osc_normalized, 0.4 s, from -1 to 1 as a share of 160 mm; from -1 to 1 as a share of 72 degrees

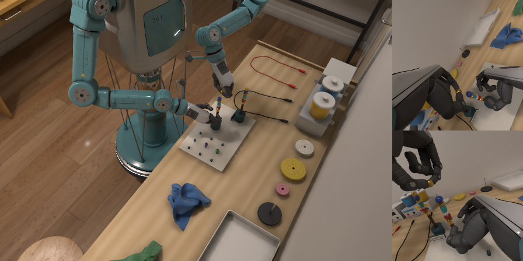R 438 -45 109, 19 84 -50, 98 -22 0, 14, tips 18 26 107, 17 68 108, 6 43 74. L 441 -26 210, 2 10 -99, -98 20 0, 2, tips 18 -34 106, 19 -57 108, 7 -44 63. Base. Camera 891 -759 1133, -36 47 -81, 75 66 5

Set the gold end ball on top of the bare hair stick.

[0.004, 0.040, -0.009, 0.000, 0.000, 0.000, 0.71, 0.000, 0.000, 0.000, 0.000, 0.000, 0.000, 0.000, 0.000, 0.000, -0.011, -0.022, -0.043, 0.000, 0.000, 0.000, 1.00, 0.000, 0.000, 0.000, 0.000, 0.000, 0.000, 0.000, 0.000, 0.000, 0.000, 0.000, 0.000]
